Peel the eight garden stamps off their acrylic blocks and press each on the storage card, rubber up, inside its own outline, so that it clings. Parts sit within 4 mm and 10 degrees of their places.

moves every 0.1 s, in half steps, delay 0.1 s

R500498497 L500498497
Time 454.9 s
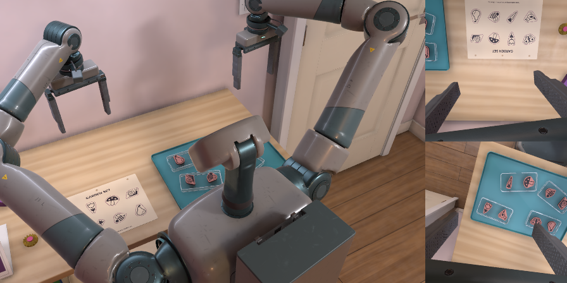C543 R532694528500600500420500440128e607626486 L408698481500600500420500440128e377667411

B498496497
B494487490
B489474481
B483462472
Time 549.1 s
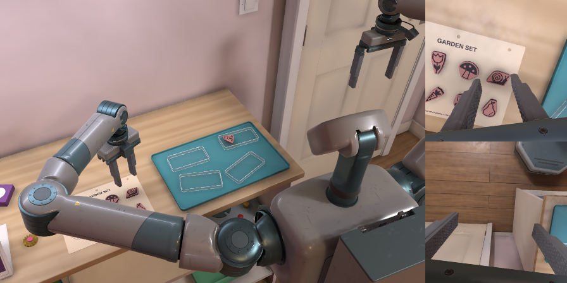C543 R624694526500600500407500463128e686626467 L434753479500600500564500577051e409684400

L614488577500496500500
L613490576500496500500
L614492577502496499500
L613496579502496499500
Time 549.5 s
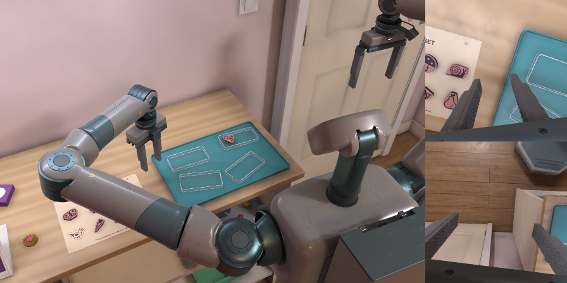C543 R625694526500600500407500463128e686626467 L454751493499600499562501579051e417680420

L613496579502496499500e562488612
L613498579502496499500e568488610
L611498577502496499500e576486606
L611500577502496499500
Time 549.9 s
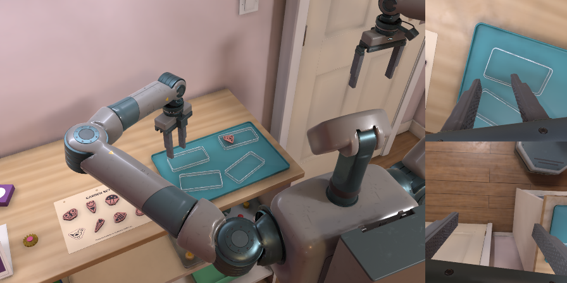C543 R625694526500600500407500463128e686626467 L476751509500600500559501580051e428677439

L611502577502496499500
L611504577502496499500
L611506577503496500500
L610510576503496500500
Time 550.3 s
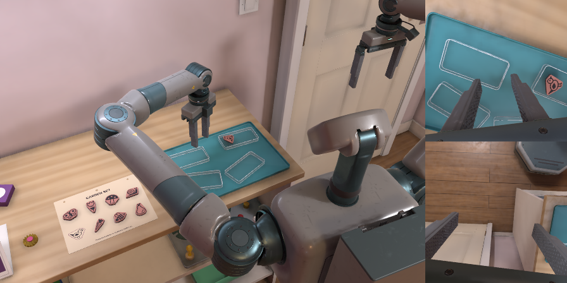C543 R625694526500600500407500463128e686626467 L493751521500600499558500582051e444677456

L601514570503496500500
L587520560500496500500
L565524545
L544526529502498499500
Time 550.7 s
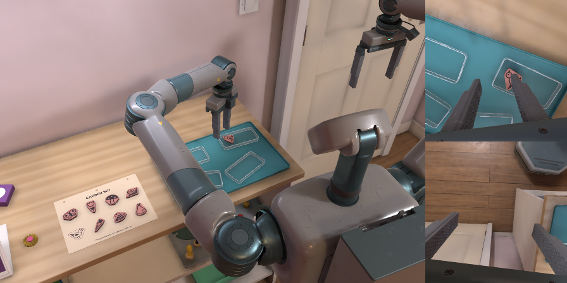C543 R625694526500600500407500463128e686626467 L510754533500600499555501583051e459680468

L521518514
hold
L500500500
hold
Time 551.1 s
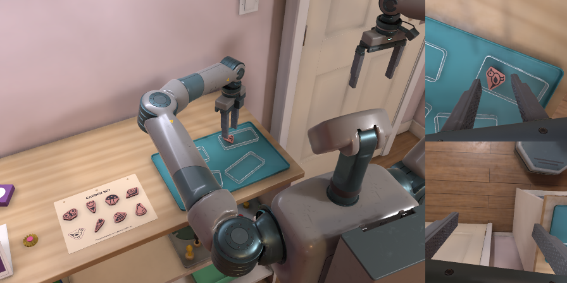C543 R625694526500600500407500463128e686626467 L515757536500600500555500584051e462681470

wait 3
L497498497
hold
hold
L499498496
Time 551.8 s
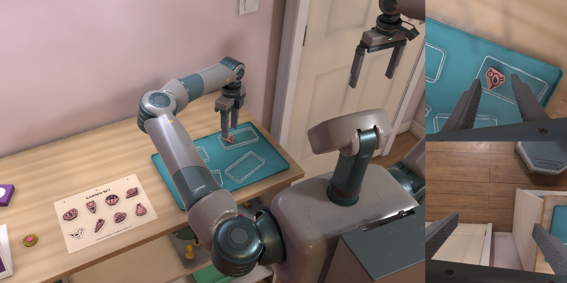C543 R625694526500600500407500463128e686626467 L514758536500600500555500584051e462681470

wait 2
L499516498
L499532498
L500540497
L500532497
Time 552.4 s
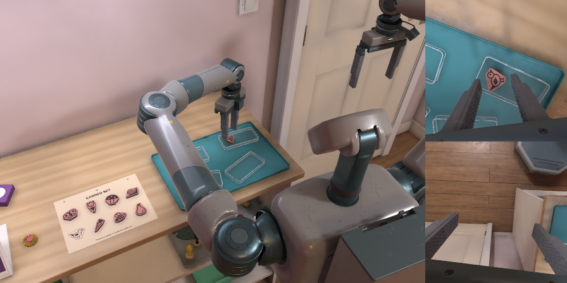C543 R625694526500600500407500463128e686626467 L514761536500600500555500584051e461684470

L499520498501500502500
L499510498
L500504497
hold
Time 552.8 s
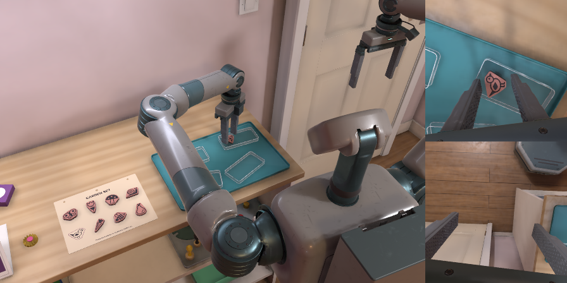C543 R625694526500600500407500463128e686626467 L514765536500600500555500584051e462685471

L500500497500500500478
hold
hold
hold
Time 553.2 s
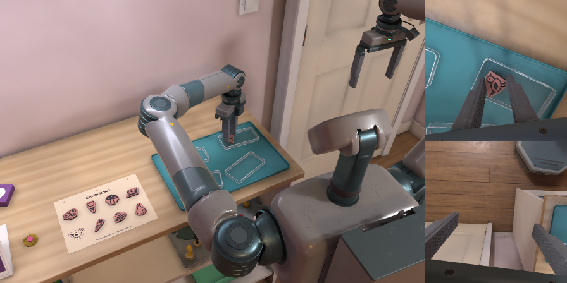C543 R625694526500600500407500463128e686626467 L514765536499600500555500584034e462685471

hold
L497498497500500500490
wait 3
L499496498495500491500
L499492498491500482500
L499490498484500474500
L499486498483500473500
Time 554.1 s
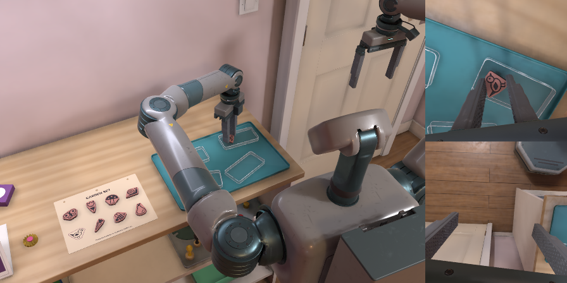C543 R625694526500600500407500463128e686626467 L515764536506600496555500583034e460688470

L497478497484500477500
L497468497489500483500
L488458489494508489500
L476452476499516496500
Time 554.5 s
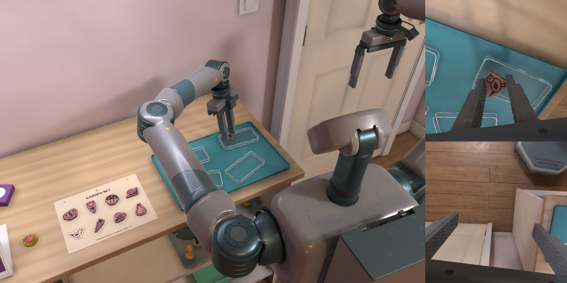C543 R625694526500600500407500463128e686626467 L514760536519597487556500583034e460690470

L449454453500528500500
L426462431501536502500
L408472415501544502500
L397480408503546503500
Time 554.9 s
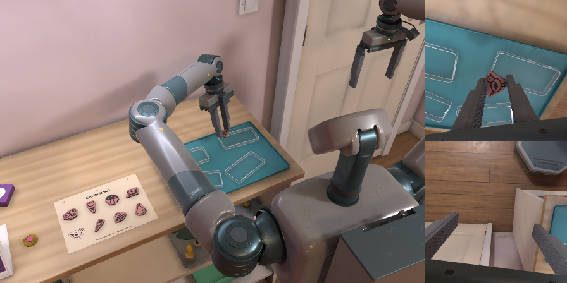C543 R625694526500600500407500463128e686626467 L505754528517597485569500573034e449686463

L396486407504546505500e418484427
L396490407504546505500
L396492407505546506500
L396494409507546505500
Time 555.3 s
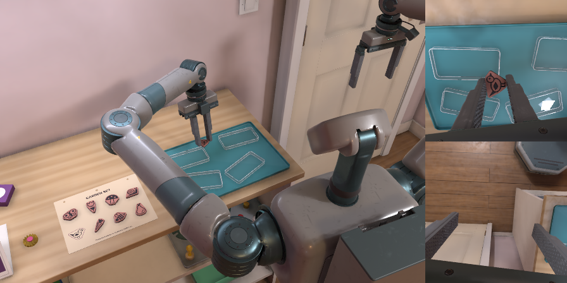C543 R625694526500600500407500463128e686626467 L487751513510598484586499551034e434684448

L396496409508546504500
L397496411508546504500
L399496410510546502500
L400498411510546502500
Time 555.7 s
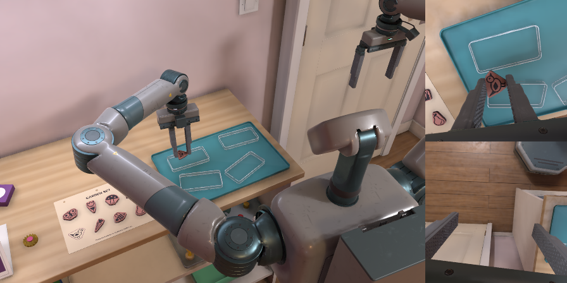C543 R625694526500600500407500463128e686626467 L469751497503599488597500525034e421685430

L400498411510546502500e442510380
L400500411510546502500e449512377
L400500411508546501500e455512372
L401502410507546499500
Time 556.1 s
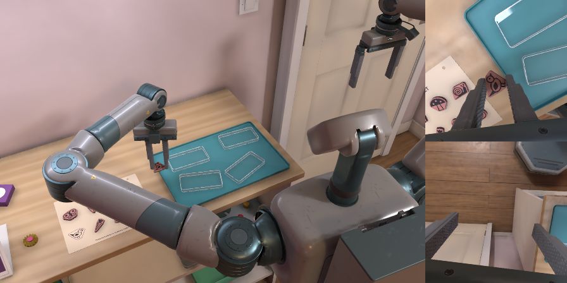C543 R625694526500600500407500463128e686626467 L452751482500600495600500497034e411687407

L400500411506546498500
L401502410506546498500
L400504408504546499500
L400506408503546500500
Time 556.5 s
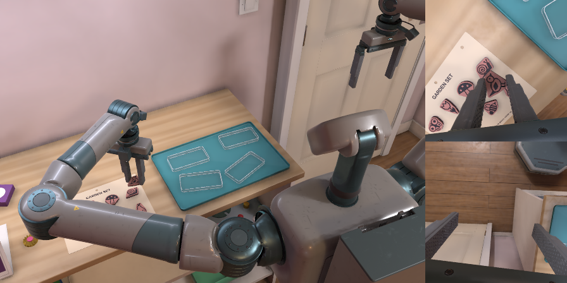C543 R624694526500600500407500463128e686626467 L434751466500600499595500469034e406692384

L400506408501546502500
L400508408500546500500
L402512407500546500500
L403518409498546501500
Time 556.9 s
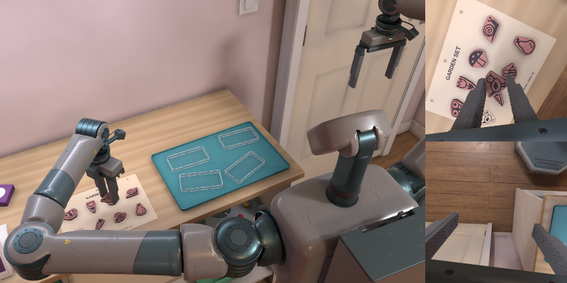C543 R624694526500600500407500463128e686626467 L416753450500600500583500444034e407696364

L412526417500544503500
L424532428500538503500
L446534449498530501500
L464534465498522501500
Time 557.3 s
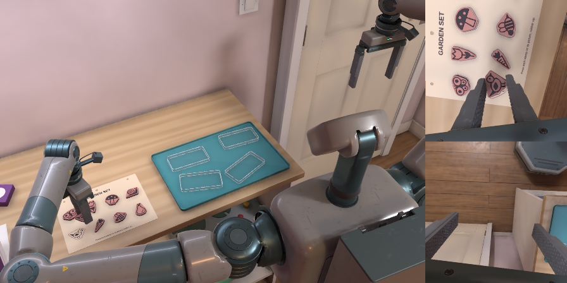C543 R624694526500600500407500463128e686626467 L401758436500600500566500425034e409700351

L483522483498514501500
L494510492
hold
hold
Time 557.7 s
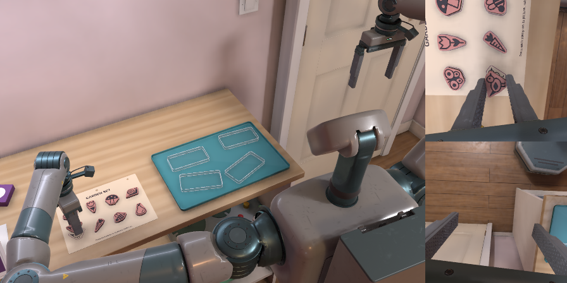C543 R624694526500600500407500463128e686626467 L397762433500600500560500420034e409700349

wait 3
L504496499
L506496501
hold
hold
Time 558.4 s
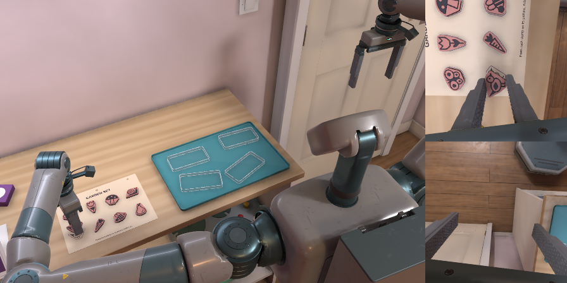C543 R624694526500600500407500463128e686626467 L398762433500600500560500420034e409700350

hold
L500514497
L497528497
L499536496
L500530497503500500500
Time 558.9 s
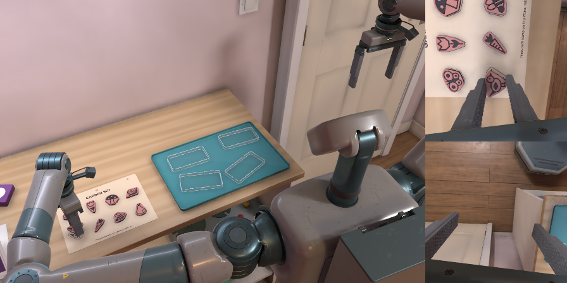C543 R624694526500600500407500463128e686626467 L398765433500600499560500420034e409701349

L502522499
L502512499
L502504499
L502500499
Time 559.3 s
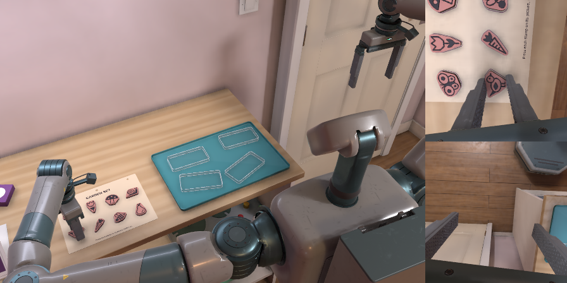C543 R624694526500600500407500463128e686626467 L397769433500600501560501420034e410701349

hold
hold
L502498499500500500510
hold
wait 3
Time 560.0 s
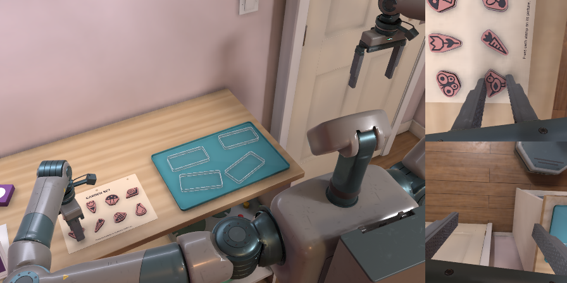C543 R624694526500600500407500463128e686626467 L397769433500600501560501420044e410701348

hold
L502492499
L502486499
L500480500
L498482501
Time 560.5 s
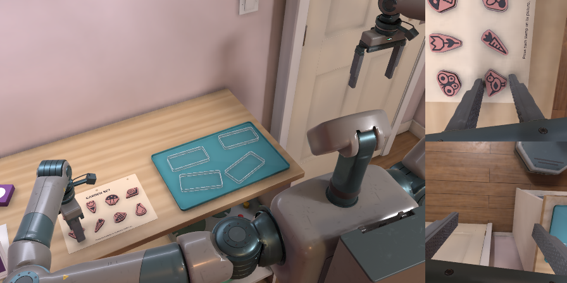C543 R624694526500600500407500463128e686626467 L397768433500600501560501420044e410701348

hold
hold
L502496499
L502496499500500500460
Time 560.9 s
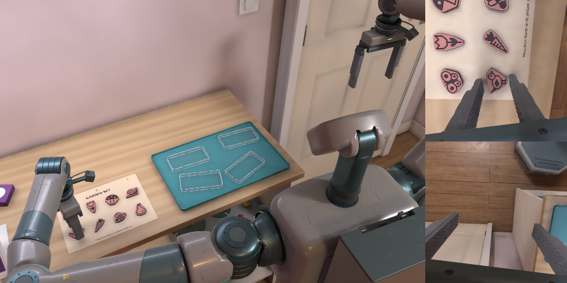C543 R624694526500600500407500463128e686626467 L397766433500600501560500420044e410701349

L502496499500500500460
L502498499500500500460
L502498499500500500489
hold
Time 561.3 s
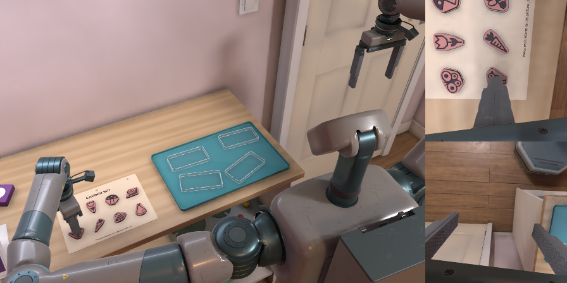C543 R624694526500600500407500463128e686626467 L397766433500600501560500420000e410701349

L502504499
L502508499
L502510499
L503508500
L503506500
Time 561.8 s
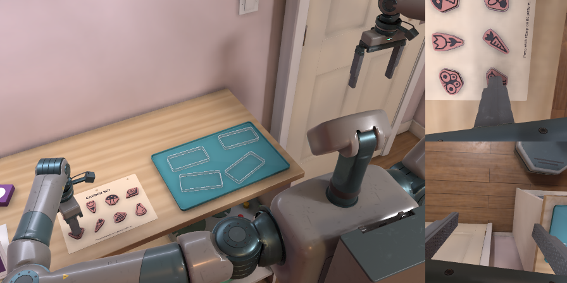C543 R624694526500600500407500463128e686626467 L397768433500600500560500420000e410701349

L502504499
hold
L502504499
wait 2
L502494499
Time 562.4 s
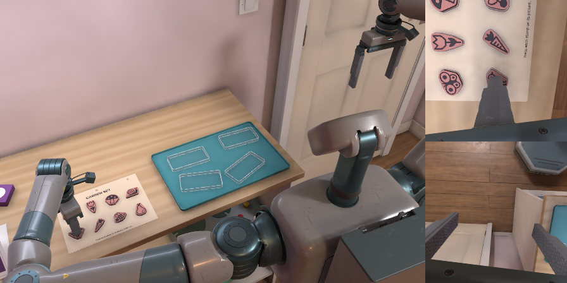C543 R624694526500600500407500463128e686626467 L397768434500600500560500420000e409701349

L502480499500500500530
L503454497
L507428497500500500540
L515406493500500500530
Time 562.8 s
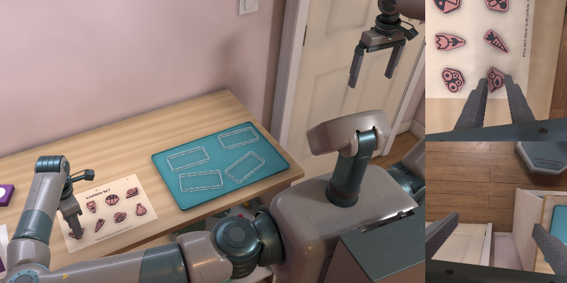C543 R624694526500600500407500463128e686626467 L397762433500600500560500420055e409700349

L522394490500500500525
L531392485
L536396481
L538412480
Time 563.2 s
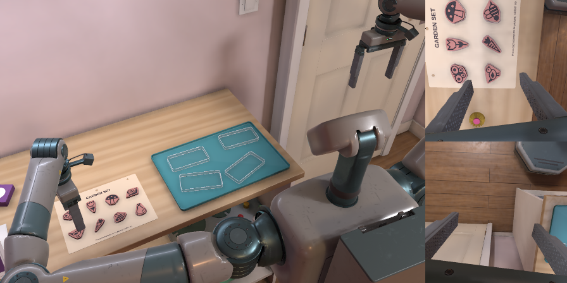C543 R624694526500600500407500463128e686626467 L402744431500600501560501420080e410698349

L535430482
L523458487
hold
L505494496
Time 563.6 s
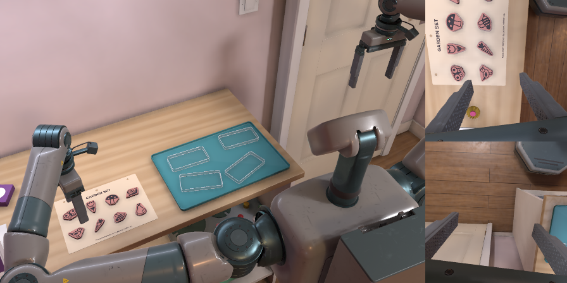C543 R624694526500600500407500463128e686626467 L406735429500600501560501420080e410697349

hold
hold
hold
hold
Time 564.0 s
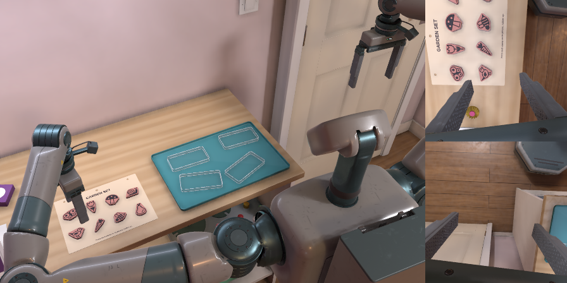C543 R624694526500600500407500463128e686626467 L406735429500600500560500420080e410697349

hold
hold
hold
hold
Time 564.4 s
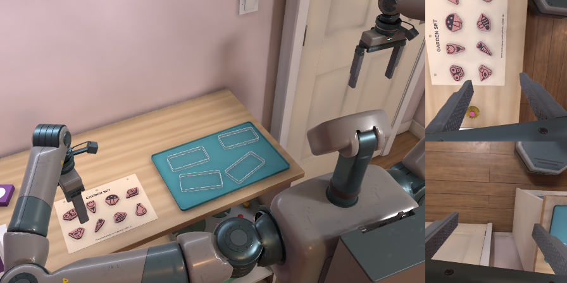C543 R624694526500600500407500463128e686626467 L406735429500600500560500420080e410697349

done
